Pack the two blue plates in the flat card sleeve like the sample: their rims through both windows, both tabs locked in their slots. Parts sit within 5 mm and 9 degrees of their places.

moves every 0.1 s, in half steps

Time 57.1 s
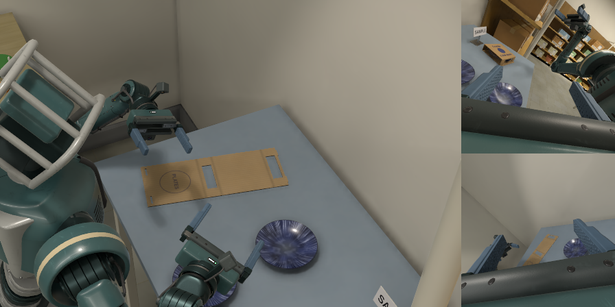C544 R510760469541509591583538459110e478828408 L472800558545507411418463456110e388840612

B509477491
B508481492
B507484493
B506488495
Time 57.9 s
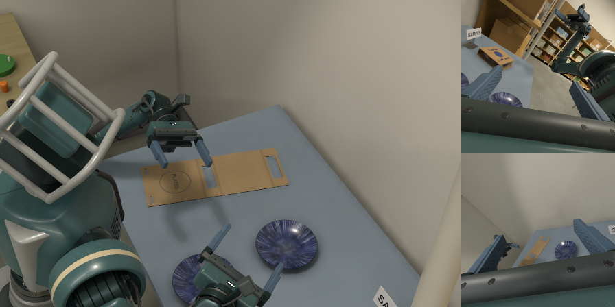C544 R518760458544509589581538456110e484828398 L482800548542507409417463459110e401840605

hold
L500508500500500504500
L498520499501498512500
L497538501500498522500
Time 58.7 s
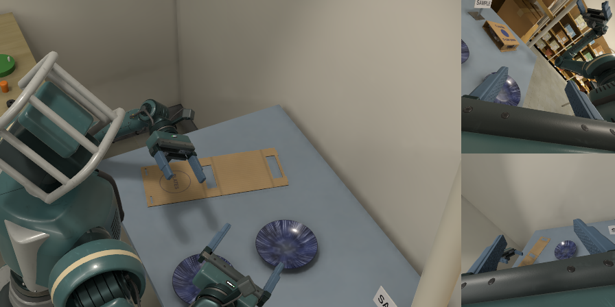C544 R518760458544509589581538456110e484828398 L481813548542518411432442456090e394839607

L496564498498492539462
L496564498499492538500
L496564498501490538461
L497562496502488537500
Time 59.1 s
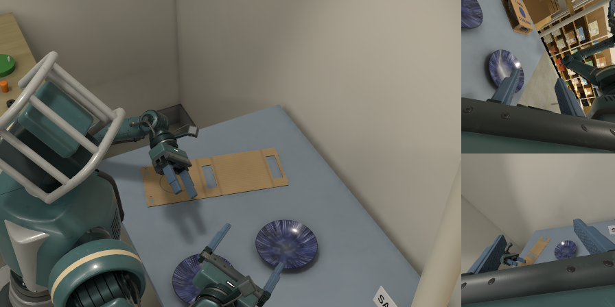C544 R518760458544509589581538456110e484828398 L480825547540528413450427454058e390837608

L497562496500488536470
L498564495500486536500e493502496
L499564493499486538500
L500562491500486536500
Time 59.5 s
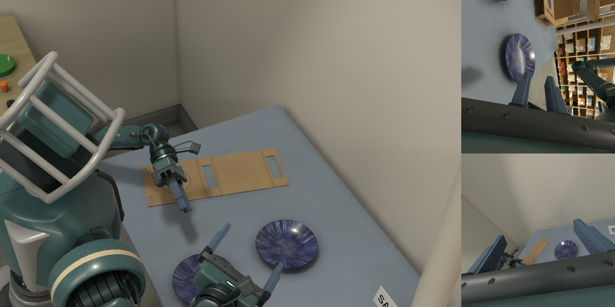C544 R518760458544509589581538456110e484828398 L480838546540539417476417450024e388837608

L501562489500484536500
L503560486501484534500
L504558484501482534500
L507552481501484530500
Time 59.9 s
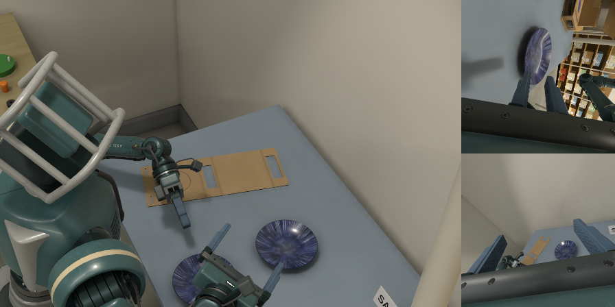C544 R518760458544509589581538456110e484828398 L480852543537550422507414449024e389838607

L509544482500486527500
L507530486502490519500
L505516489501492512500
L503506495
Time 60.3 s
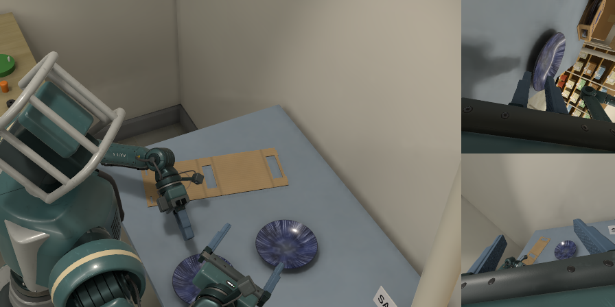C544 R518760458544509589581538456110e484828398 L481859540536556425523417450024e392840605

hold
hold
hold
L500504491
L502510483
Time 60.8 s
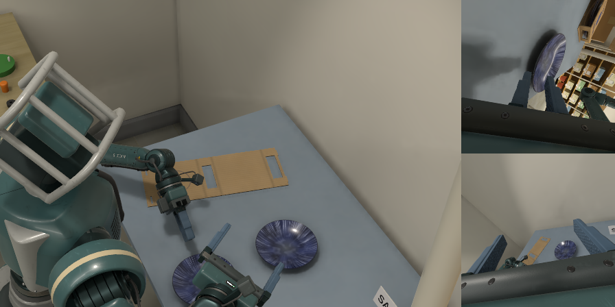C544 R518760458544509589581538456110e484828398 L482860539536556425524417450024e392840605

L504520469
L506526461
L509526460
L512522468
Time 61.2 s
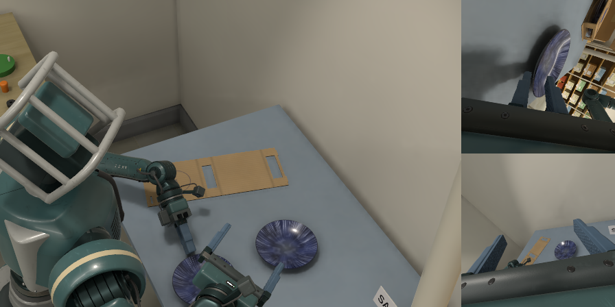C544 R518760458544509589581538456110e484828398 L483864532536556425524417450024e394844601

L512518477
L507512486
L504506493
hold
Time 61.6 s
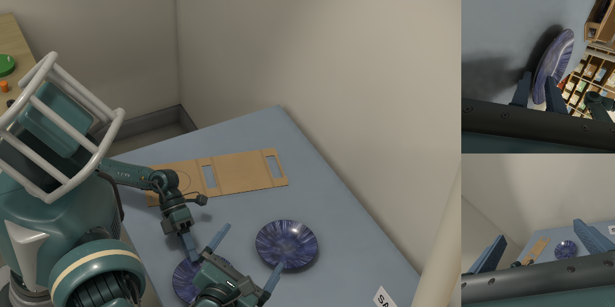C544 R518760458544509589581538456110e484828398 L484867528536556425524417450024e396846598

hold
L500500500500500500476
hold
hold
hold
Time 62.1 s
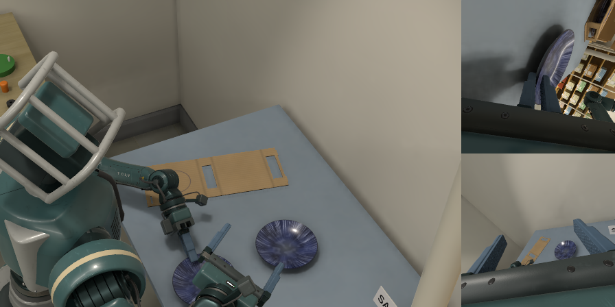C544 R518760458544509589581538456110e484828398 L484867528536556425524417450005e396846598

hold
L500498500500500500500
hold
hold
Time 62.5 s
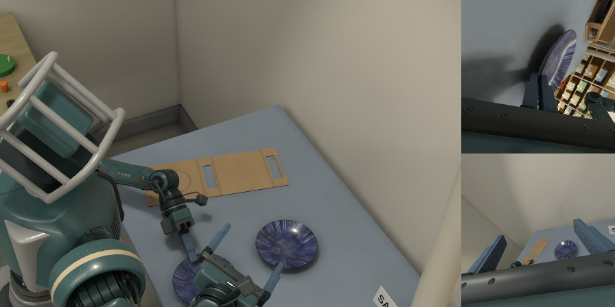C544 R518760458544509589581538456110e484828398 L484867529536556426525417449004e397846598

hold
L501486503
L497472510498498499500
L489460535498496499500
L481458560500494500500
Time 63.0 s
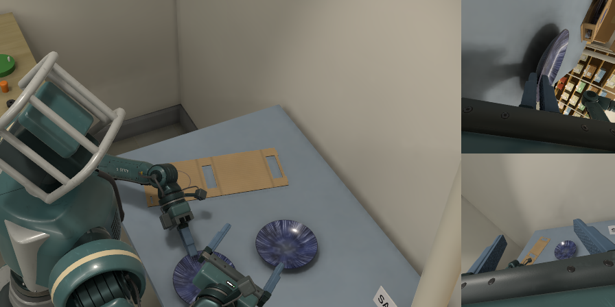C544 R518760458544509589581538456110e484828398 L483862531537556426525417450007e395844601

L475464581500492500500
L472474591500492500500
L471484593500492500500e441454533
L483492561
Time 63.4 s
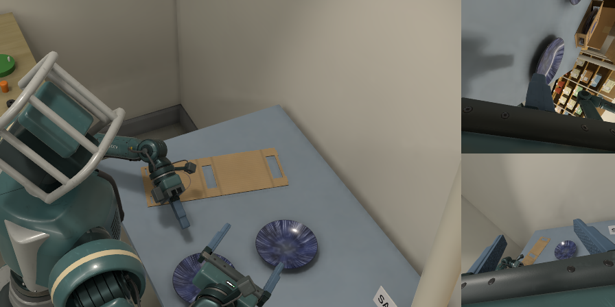C544 R518760458544509589581538456110e484828398 L478856550541556428527417451000e384835609

hold
hold
L500498491
L499496479500502500519
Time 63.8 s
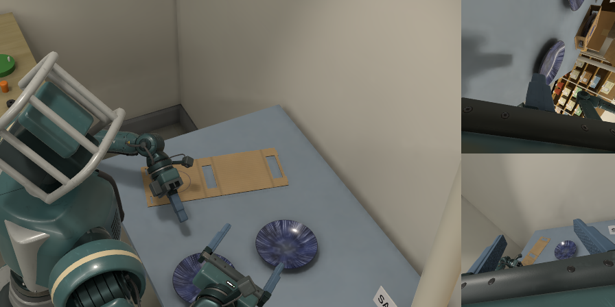C544 R518760458544509589581538456110e484828398 L477856552542556429528417451000e383833610

L503500459500506500500
L508508444500508500522
L512520441500508500500
L513528446500508500500
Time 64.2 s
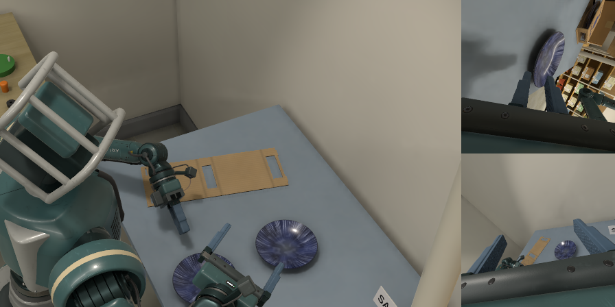C544 R518760458544509589581538456110e484828398 L478857543539556427526417450024e388838607

L512526462500506500500
L509520478500504500500
L504510491
hold
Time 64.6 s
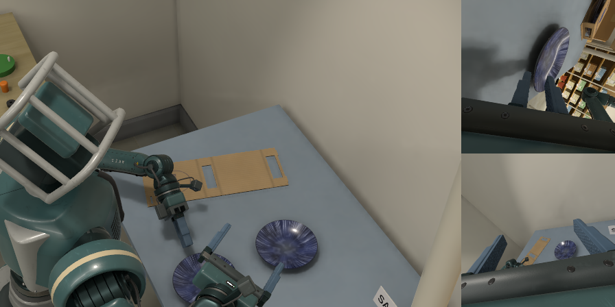C544 R518760458544509589581538456110e484828398 L480862536536556425524417449024e392842603

hold
L506506492
L513512482
L515518474
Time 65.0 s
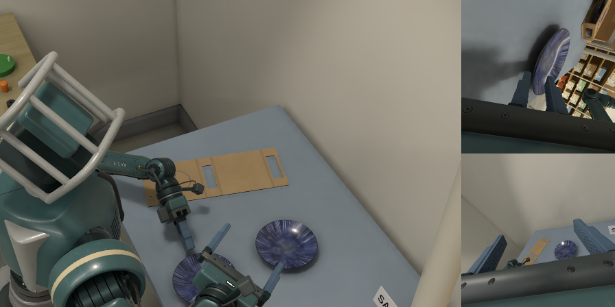C544 R518760458544509589581538456110e484828398 L482863534536556425524417449024e393843602

L517522470
L512520475
L509514482
L504506491
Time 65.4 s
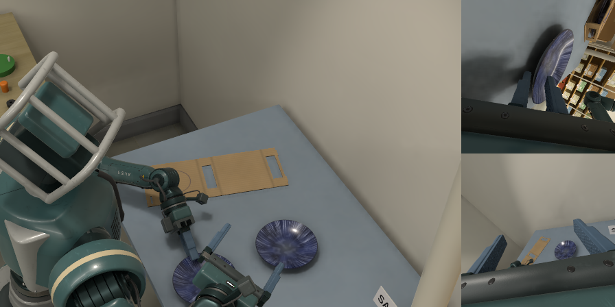C544 R518760458544509589581538456110e484828398 L485867529536556425524417450024e396846598

hold
hold
L500500500500500500476
hold
hold
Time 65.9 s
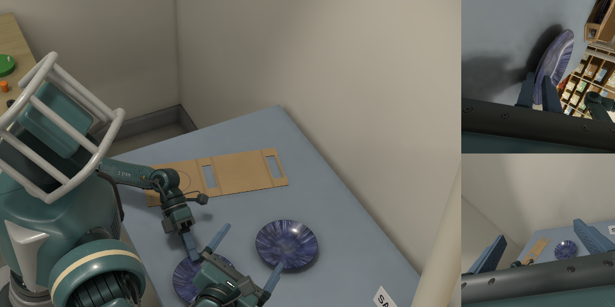C544 R518760458544509589581538456110e484828398 L485867529536556425524417449009e397846598

hold
hold
hold
hold
hold
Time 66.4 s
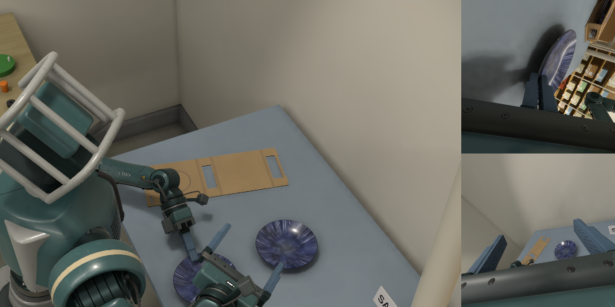C544 R518760458544509589581538456110e484828398 L485867529536556426524417449004e397846598

hold
L500490500
L500480500
L500468500
L500462500
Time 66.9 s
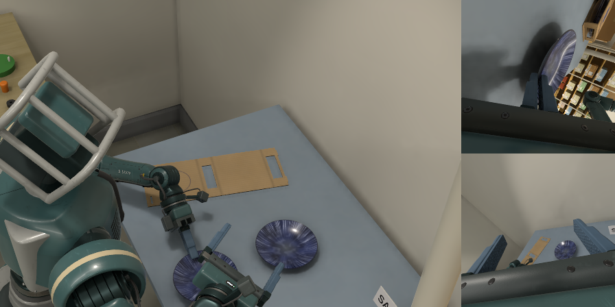C544 R518760458544509589581538456110e484828398 L485864529536556426524417449004e398846599

L500466500
L498476499
L498486499
hold
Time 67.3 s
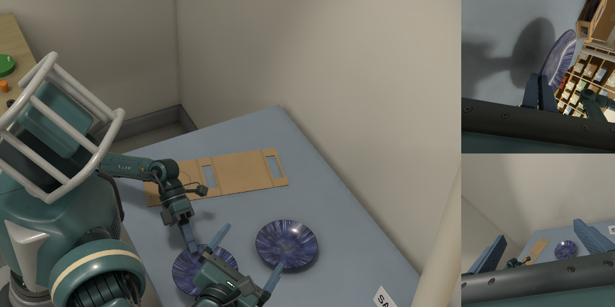C544 R518760458544509589581538456110e484828398 L485858529536556426524417449004e399845600

hold
L500498500498500499500
L499498502
L496494512498498499500
L493490528498496499500
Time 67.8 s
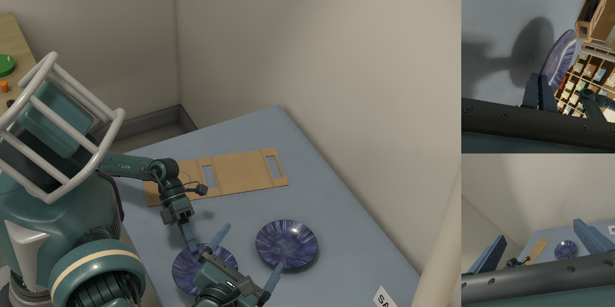C544 R518760458544509589581538456110e484828398 L484858529536556426524417449004e398844601

L483488556498492499500
L474490579500490500500
L469492594500488500500
L467494602500486500500
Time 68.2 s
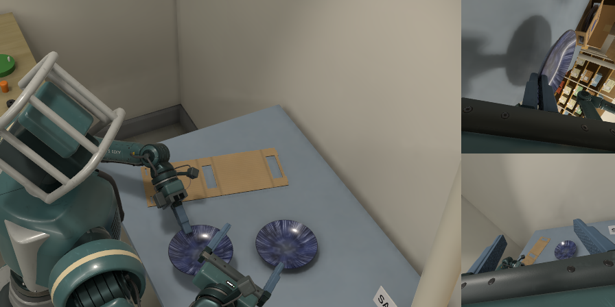C544 R518760458544509589581538456110e484828398 L480856545541556428528417451004e387837608

L467496602500486500500
L467498602500488500500e430444523
L467498602498488499500e437446515
L467500602498486499500e441446511
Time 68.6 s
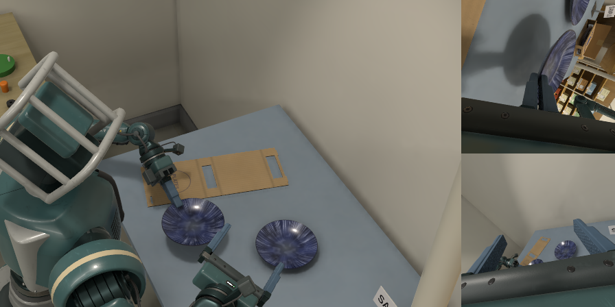C544 R518760458544509589581538456110e484828398 L473855564547556432532417453004e373825613

L467500602500486500500e447448507
L468500605500486500500e454456502
L468502605500486500500e460468496
L466504604498486499500e465484489
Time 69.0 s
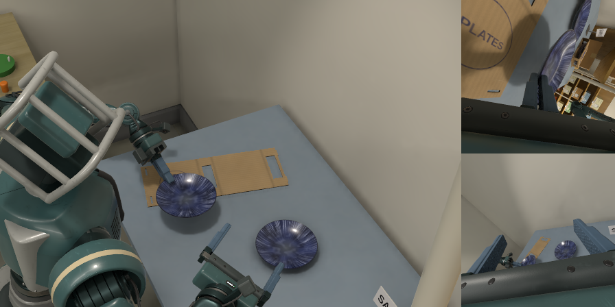C544 R518760458544509589581538456110e484828398 L467855585553556437536417457004e363815614

L467508602499488497500e473496487
L468512600499488497500e482504487
L471520589500488500500e490510488
L475526572500488500500
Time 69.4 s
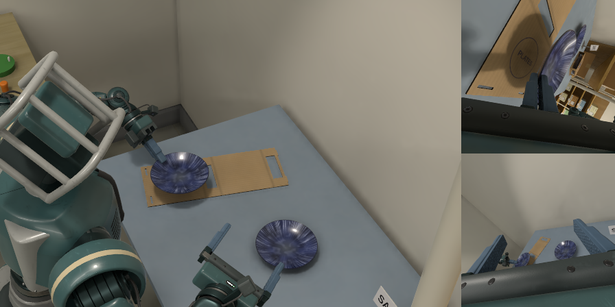C544 R518760458544509589581538456110e484828398 L459857608560556443539417460004e358815612

L484528546498492499500
L493526523498496499500
hold
L499504502
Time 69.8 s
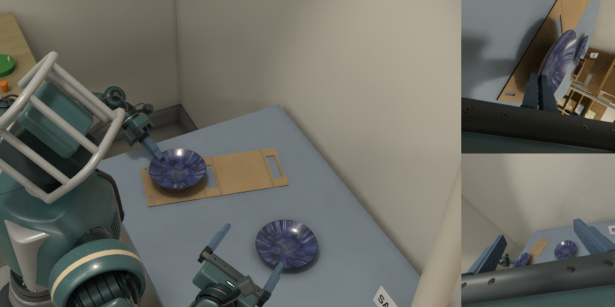C544 R518760458544509589581538456110e484828398 L457862615562556445541417462004e359817611

hold
hold
L497502496
L495506493
L490510488
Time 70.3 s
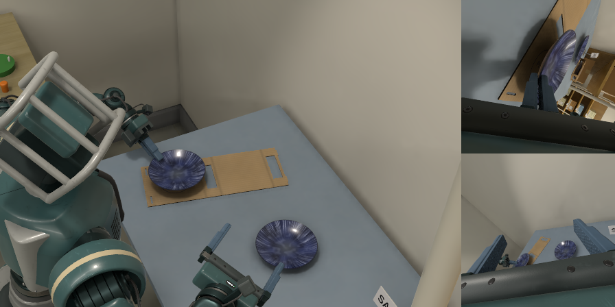C544 R518760458544509589581538456110e484828398 L457863614562556445541417462004e358818610

L488514487
L489516490
L496516496
L498512499
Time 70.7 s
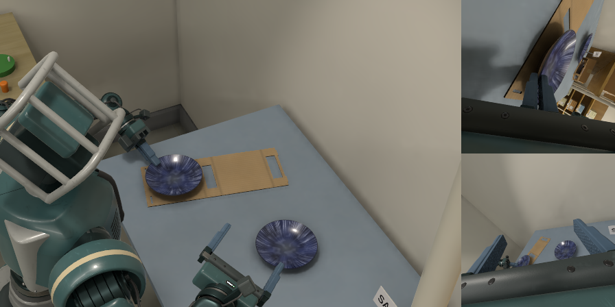C544 R518760458544509589581538456110e484828398 L455866612562556445541417462004e357819608

L500506500
L500502500
hold
hold
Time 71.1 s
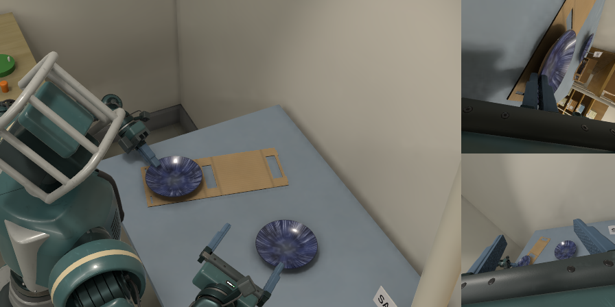C544 R518760458544509589581538456110e484828398 L455867612562556445541417462004e357819608

L500500500502498501510
L500500500502498501509
L500500500500500500500
hold
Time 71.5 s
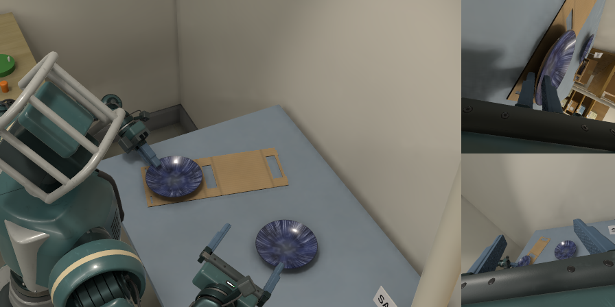C544 R518760458544509589581538456110e484828398 L455867612562556445541417462013e357819608

L496498503
L489492508
L482486513
L481484515
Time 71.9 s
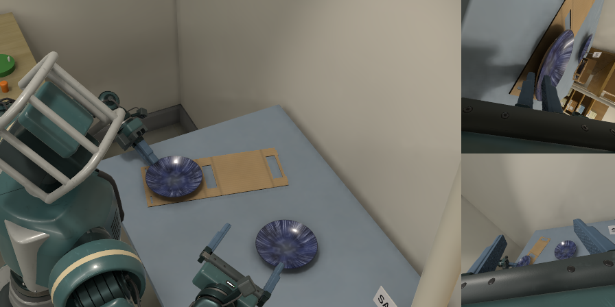C544 R518760458544509589581538456110e484828398 L453866614562556445541417462013e355818608

L485488513
hold
hold
hold
L504494497500500500507
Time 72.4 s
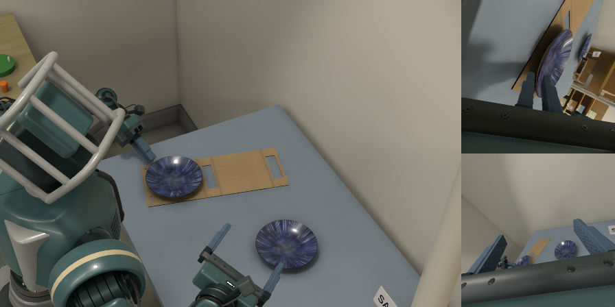C544 R518760458544509589581538456110e484828398 L451864616562556445541417462013e355817608

L504492496499500502511
L512498490497498501500
L517508484
L521514481
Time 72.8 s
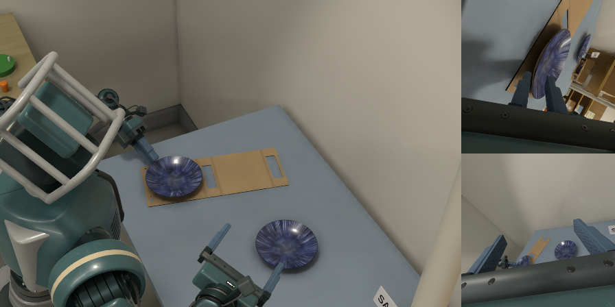C544 R518760458544509589581538456110e484828398 L453864614562556445542417463024e355817608

L521516481
L518514487
L512510490
hold
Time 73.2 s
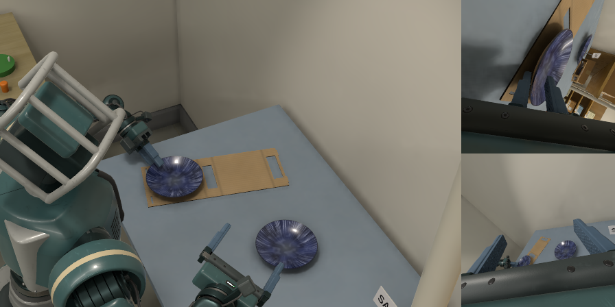C544 R518760458544509589581538456110e484828398 L456866611562556445542417463023e357819609

hold
hold
L501504498500500500477
hold
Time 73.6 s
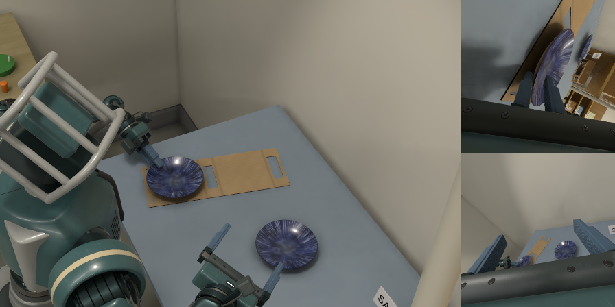C544 R518760458544509589581538456110e484828398 L457867610562556445542417463015e357819609

hold
hold
hold
hold
hold
